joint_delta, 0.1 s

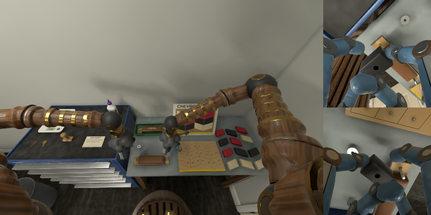R joints 31 89 -123 126 68 -64 -45, 458 -76 113, 0 0 -100, -83 56 0, 47, tips 0 -32 178, 43 0 178, 0 35 180, 25 0 114. L joints 56 88 -111 142 71 -78 -93, 419 188 211, 0 0 -100, 100 -2 0, 48, tips 0 32 179, 43 0 179, 0 -36 180, 26 0 113. Torso joints 442. Base. Camera 117 -4 887, 68 -4 -73, -6 -100 0

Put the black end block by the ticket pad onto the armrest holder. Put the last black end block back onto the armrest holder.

R474519490536492506389485t500510496i500500500m500486494r500500500 L455457456485447496541485t500496499i500500500m500506498r500500500 B500500500
